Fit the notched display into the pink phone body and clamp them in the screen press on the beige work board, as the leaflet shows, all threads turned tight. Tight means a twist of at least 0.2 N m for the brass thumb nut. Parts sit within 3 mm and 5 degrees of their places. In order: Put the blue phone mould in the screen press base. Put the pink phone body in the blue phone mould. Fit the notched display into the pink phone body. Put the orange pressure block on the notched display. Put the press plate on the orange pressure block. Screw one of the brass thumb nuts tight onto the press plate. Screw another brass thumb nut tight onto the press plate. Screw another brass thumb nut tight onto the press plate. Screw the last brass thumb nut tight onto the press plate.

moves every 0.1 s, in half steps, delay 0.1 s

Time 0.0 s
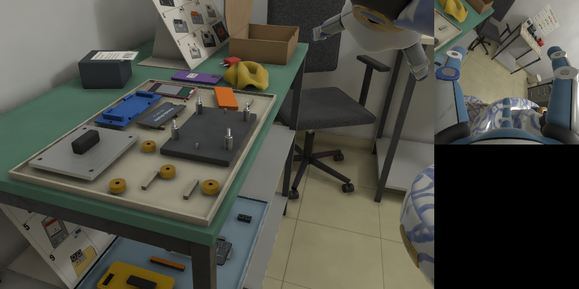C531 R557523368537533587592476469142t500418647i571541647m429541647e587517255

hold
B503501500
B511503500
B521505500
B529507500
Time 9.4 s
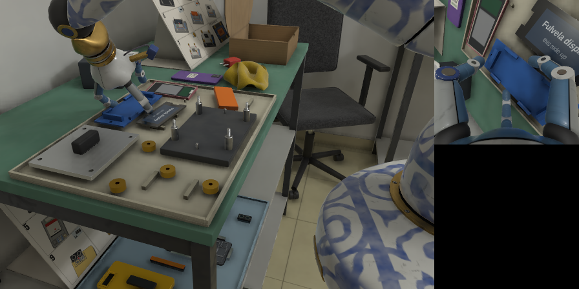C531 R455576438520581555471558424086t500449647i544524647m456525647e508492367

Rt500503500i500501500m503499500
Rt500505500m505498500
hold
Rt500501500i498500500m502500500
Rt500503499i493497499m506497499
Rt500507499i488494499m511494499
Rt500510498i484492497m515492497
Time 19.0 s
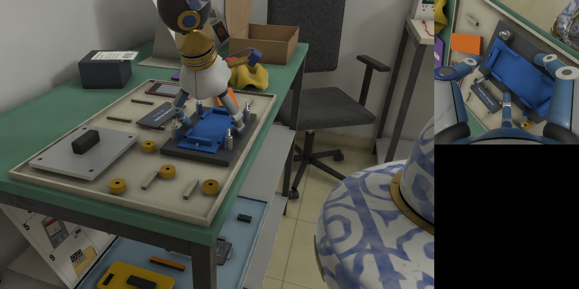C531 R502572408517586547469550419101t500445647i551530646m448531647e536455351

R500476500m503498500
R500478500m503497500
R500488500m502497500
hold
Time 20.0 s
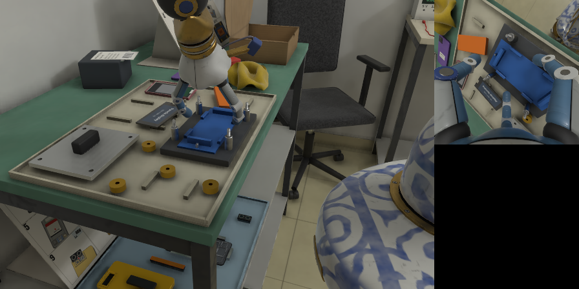C531 R502567408518586547469550419108t500438648i553531648m446531648e538453350

Rt500486498i515508498m485509498
Rt500491498
Rt500496499
Rt500498500
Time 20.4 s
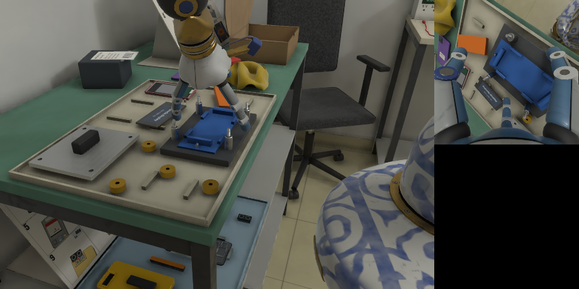C531 R502567408518586547469550419142t500419647i571540647m429541647e538453350

hold
R500486500t500501500
R499466503500502500500
R495448509503516512500
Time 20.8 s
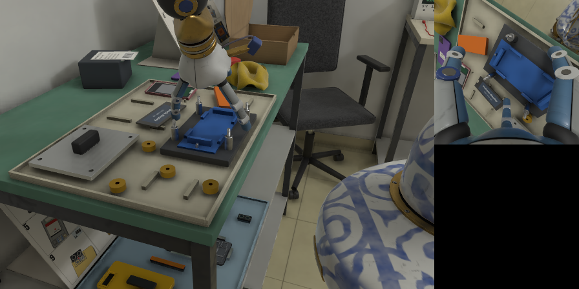C531 R502565408518586547469551419142t500418647i571541646m429541646e541452349

R491440518506538526500t500501500i498499500m501499500
R486452526507556539500t500507500i493497500m506496500
R482476533507566548500t500512500i489494500m511494500
R481496535506572550500t500512500i490494500m510494500
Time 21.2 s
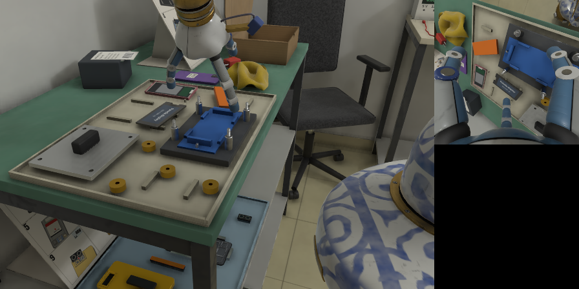C531 R499554412513588546436543437139t500422647i567538647m433539647e545450348

R481502535506574550500t500509500i490494500m510495500
R481502535503572549500t500506500i490494500m510494500
R483502534501572550500t500505500i490494500m510494500
R483502534500574548500t500505500i490494500m510494500
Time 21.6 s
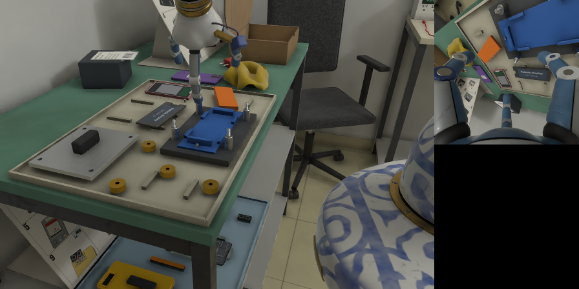C531 R495555420505590544402513484111t500434647i554531647m446531647e543451350

R482504533499574549500t500507500i490494500m510494500
R480502533496574548500t500508500i489494500m510494500
R483502534496574548500t500509499i489494497m510494498
R481502535493574547500t500509500i496498500m506496498
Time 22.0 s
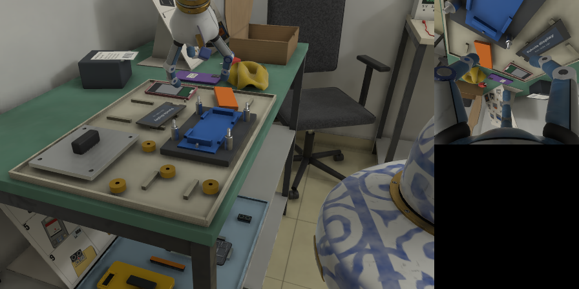C531 R491555428496591542411478540087t500443647i542524647m457524647e540453352

R483504534491572548500t500509500i496498497m504498498
R484502536489572547500t500508500m503499498
R483502534488574545500t500505499i498499500m502499500
R481502535485574544500t500506499i491495497m510494497
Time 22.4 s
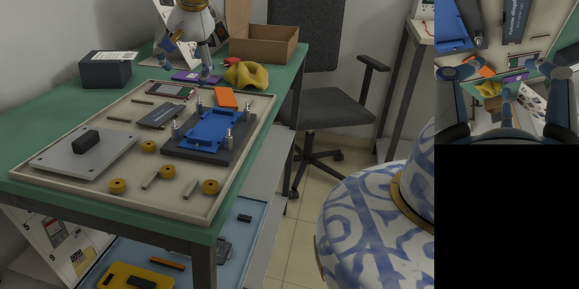C531 R487556435487591540458459581071t500453647i536521644m463521644e537456356

R480504533484574545500t500503500i499500500m501500500
R483502534484574545500t500506499i496498499m504498499
R483502534482574546500t500501499i504502501m496503501
R483502534479572545500t500501497m497502500
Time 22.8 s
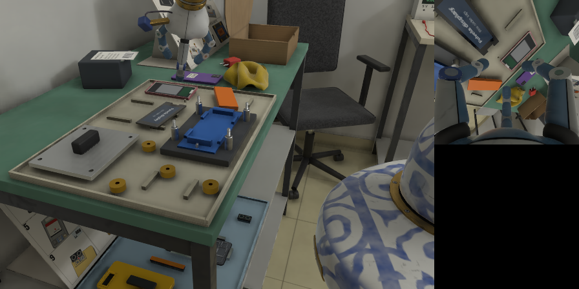C531 R482557443479590538522466592062t500459646i533519643m468519643e534459361

R483504534476572544500
R481504535476572542500t500500499
R483504534474572543500m499500500
R483504534473572541500
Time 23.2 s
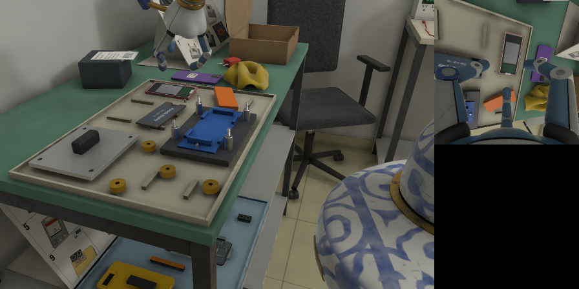C531 R478558450470589536574498567066t500459643i535520644m465521644e532463366

R483502534470572540500
R480504533468570541500
R483508534468570541500
R485524534469566539500
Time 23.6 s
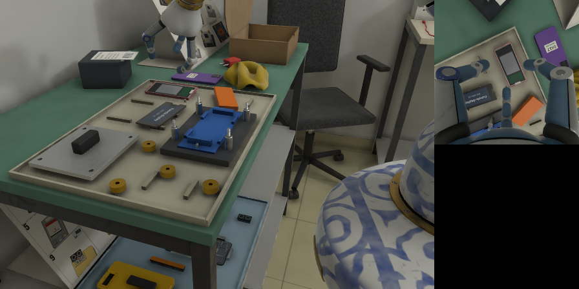C531 R473558458462586533592534516066t500459644i535520644m464521644e529469371

R485544529470558534500
R489552518480538523500
R496548506492516511500
R500530500
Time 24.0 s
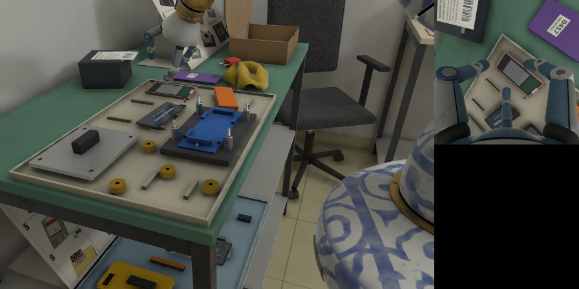C531 R471568463456584532582552476066t500459644i535520644m464521644e527476378

R502512499
hold
hold
hold
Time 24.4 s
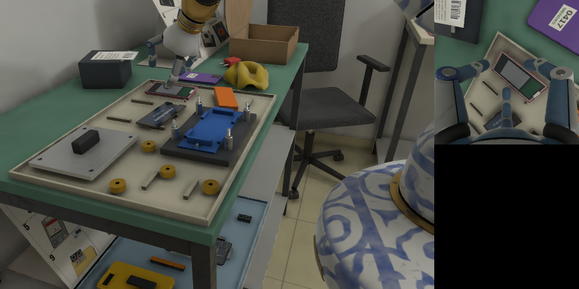C531 R471570463456584532582552475066t500459644i535520644m464521644e527476378

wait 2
R495510498498498501500
R491522495
R492526497498498501500
R497522499
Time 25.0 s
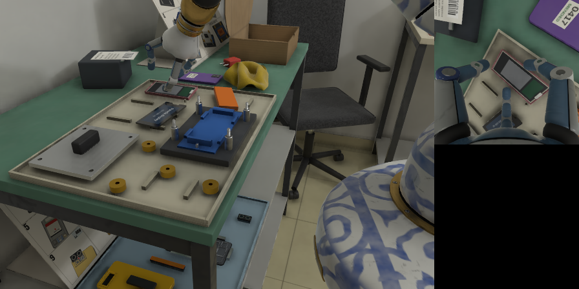C531 R469573462455584531582552476066t500459644i535520644m464521644e526478380

R500512500
R499504498t500502498i498499497m502499497
R500502500t500506493i493496490m507496490
R500506500t500510489i492495489m507497492
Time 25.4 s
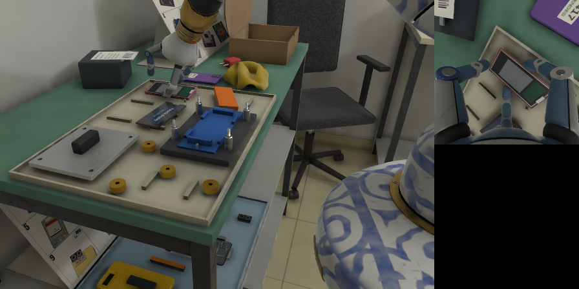C531 R469576462455584530582553476064t500460643i534520642m465520642e526479381

R500506500t500508496i498499500m503499500
R500504500t500502503i493498503m508498502
R500502500t500498506m508497502
Rt500500501i492497498m509497498
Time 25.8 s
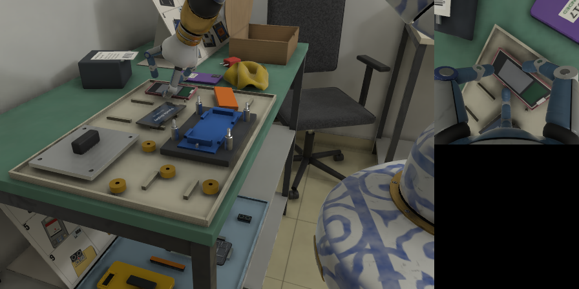C531 R469577462455584530582553476056t500468638i533517640m466518640e526479381

Rm509497497
Ri492498497
hold
hold
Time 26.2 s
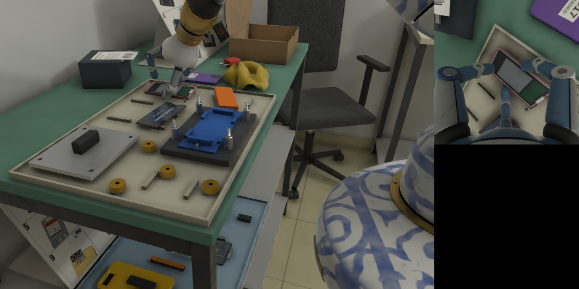C531 R469577462455584530582552476055t500468638i534515640m467516640e526479381

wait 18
R498482501
R500458500502498499500
R504430494506488495500
R508416488514474487500
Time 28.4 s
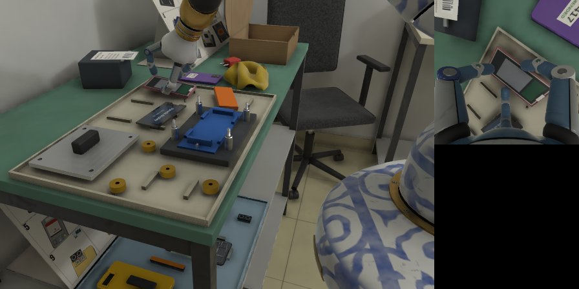C531 R469571462455584530583552478055t500468638i534515640m467516640e527475378

R512430479524456476500
R516456468533442467500
R517476466534434464500
R519486465532430461500
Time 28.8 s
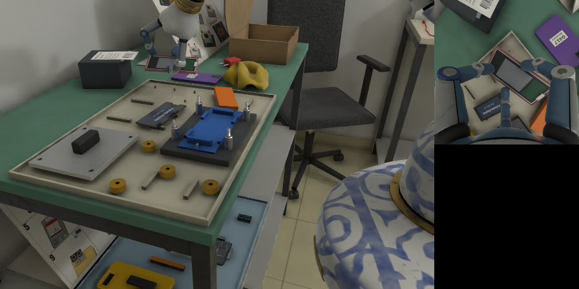C531 R472558457460586533592536518055t500468638i534515640m467516640e530467370

R517492466532430461500
R517492466531432461500
R519490465528432461500
R519492465527430459500
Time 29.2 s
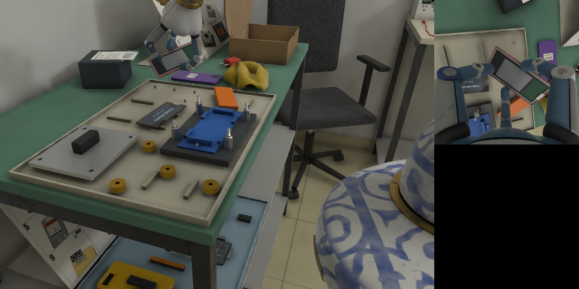C531 R477556449468588535574500567055t500468638i534515640m467516640e533462364

R517492466525430460500
R517492466523430459500
R517492466523432459500
R517492466520432458500
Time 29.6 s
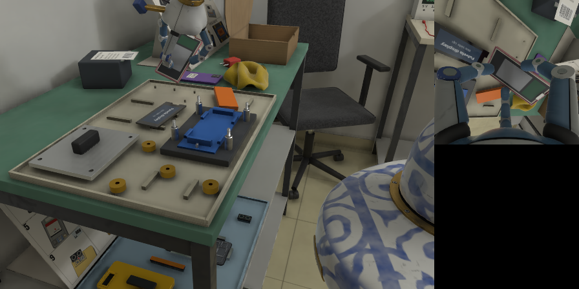C531 R481555442476590537525468592055t500468638i534515640m467516640e536457359

R517492466519430456500
R517492466517430457500
R517492466516430457500
R518490467515430456500
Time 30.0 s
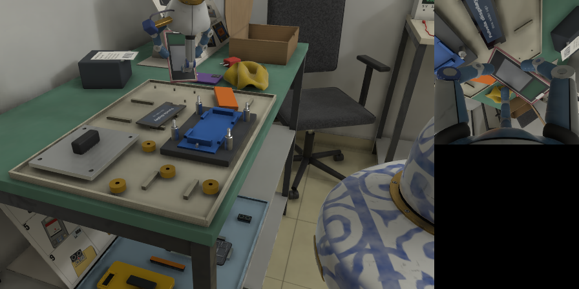C531 R485553434484590540464457583055t500468638i534515640m467516640e539454354

R518492467513430457500
R517492466510430456500
R519492465509432454500
R517492466508432455500
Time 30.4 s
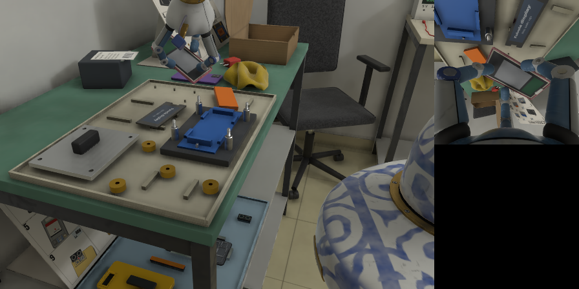C531 R489551427492590542416471546054t500468638i534515640m467516640e542451350

R517492466508430455500
R518492467505430454500
R517492466502432453500
R517492466502432453500
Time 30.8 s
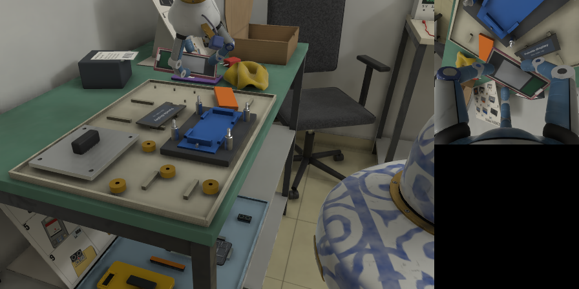C531 R493550420500589545400503495054t500468638i534515640m467516640e546449347

R520492467500432452500
R520492467500432452500
R518498467497432451500
R517504466495434452500
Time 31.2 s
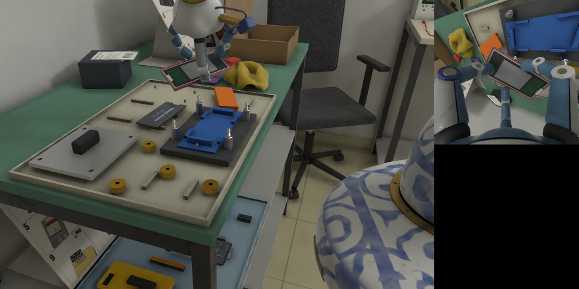C531 R497548413508588547423536447055t500468638i534515640m467516640e549447345

R517530470495440456500
R512556474496450462500
R508572483495470476500
R503574492498488490500
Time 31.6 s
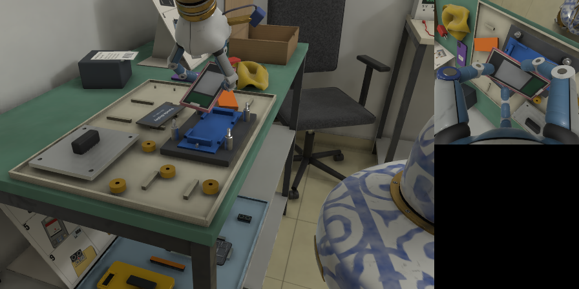C531 R501556407515586549465551421055t500468638i534515640m467516640e544450346

R501562497
R501546497
R502524499
hold
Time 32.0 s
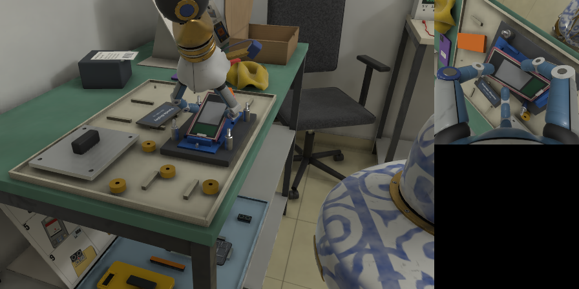C531 R501569406516586549468552420055t500468638i534515640m467516640e537453348

hold
hold
hold
hold
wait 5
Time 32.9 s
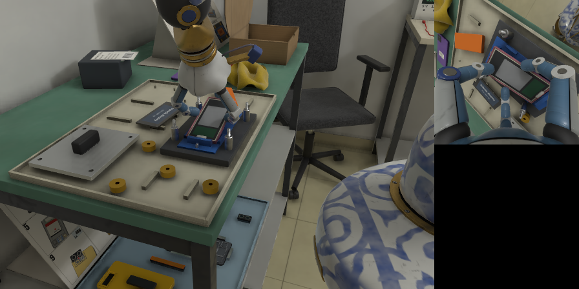C531 R501569406516586549468551420055t500468638i534515640m467516640e537453348

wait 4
R502496504486500502500
R503492507472500506500
R505496511467500509500
R502500508471500509500
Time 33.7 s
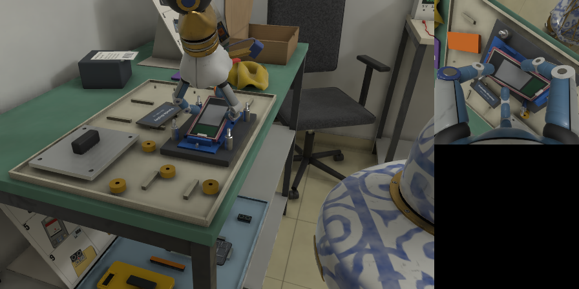C531 R502569407513593535466537413054t500468638i534515640m467516640e542452353

R500502504483500506500
hold
R500500500498500501500
hold
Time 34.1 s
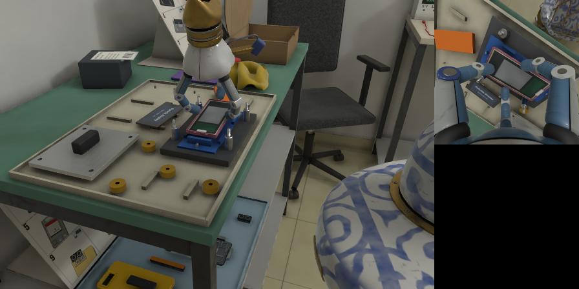C531 R501569407510596527466529411054t500468638i534515640m467516640e543452356

hold
R502498499
hold
hold
hold
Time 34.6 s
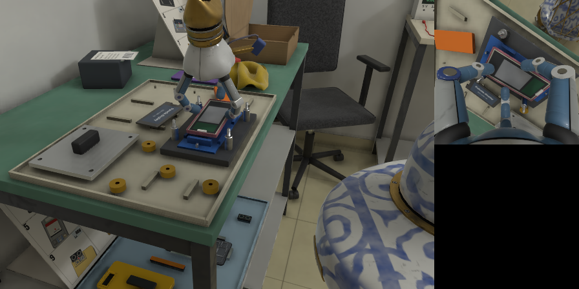C531 R502569407510596527465529411054t500468638i534515640m467516640e543452356

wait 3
R501504502490500502500
R502510504481500507500
R502514504485500505500
R500516500
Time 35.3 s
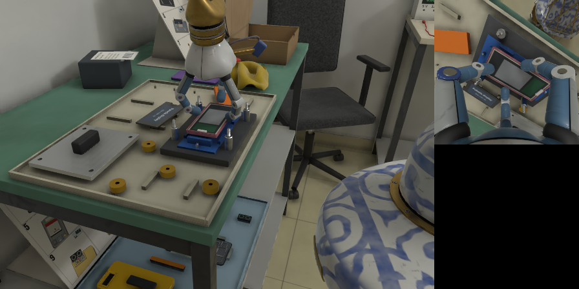C531 R502571408507598518465520408054t500468638i534515640m467516640e544453360

R499516498
R500514500
R501508502
hold
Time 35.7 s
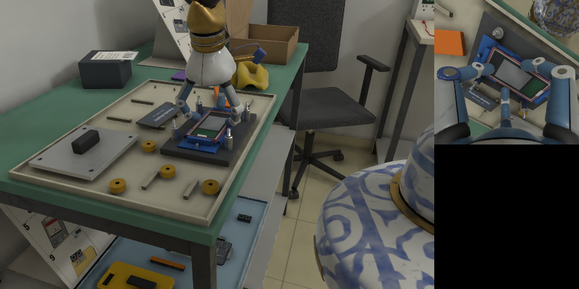C531 R502574407507598518465519408054t500468638i534515640m467516640e543455361

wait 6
Rt500499501i492499498m508499498
Rt500497502i496501500m504501500
Rt500494504i500504503m500504503
Rt500492505i503505504m497505504
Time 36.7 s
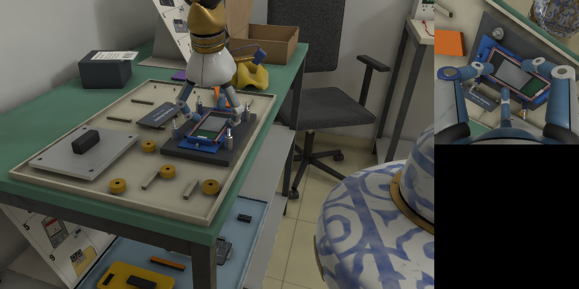C531 R502574408507598518465519408057t500465640i534517641m467517641e543454361

Ri503505504m497505504
Ri503504503m497504503
hold
Rt500499500i500501500m500500501
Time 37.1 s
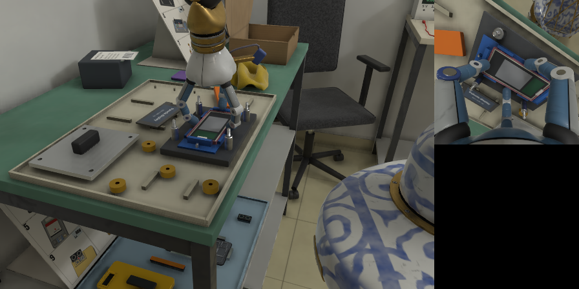C531 R502574408507598518465519408069t500459644i537522645m463522645e543454361

Ri499499499m500499499
R500498500
R500496500m501499499
R500494500
hold
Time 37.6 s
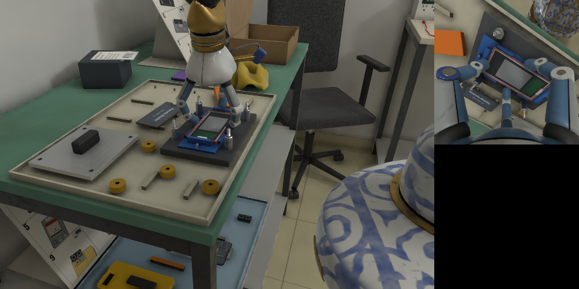C531 R502573407507598518465519408068t500458644i536521644m464521644e543454361

R500496500
R500496500
hold
hold
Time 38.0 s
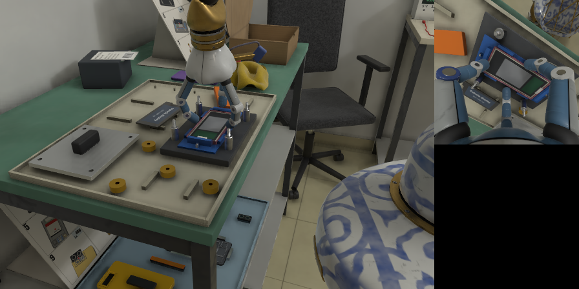C531 R502573407507598518465519408068t500458644i536521644m464521644e544454361

R498484501
R492468506502500499500t500501500i499499500m501500500
R468470521509504496500t500504499i495497499m505497499
R442482540516506492500t500501500i499500500m501500500
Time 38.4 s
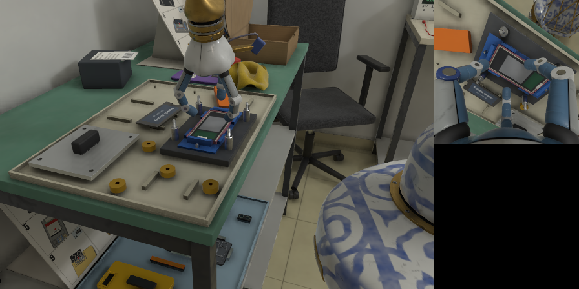C531 R499568410508597521464522409065t500459644i535520644m465520644e543454360

R422494554522508490500t500503499i496498499m504498499
R415500559525508488500t500499499i501501499m498501499
R417502559526506490500t500499499
R427504552523506492500
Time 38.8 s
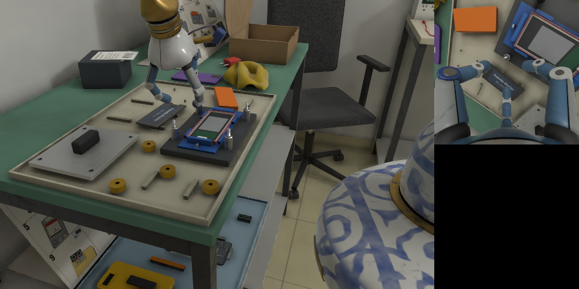C531 R482567422518592535462540416063t500460643i534520643m466520643e528465362

R447508538517504494500
R467512524512502497500i501500500
R483508510
R495502503
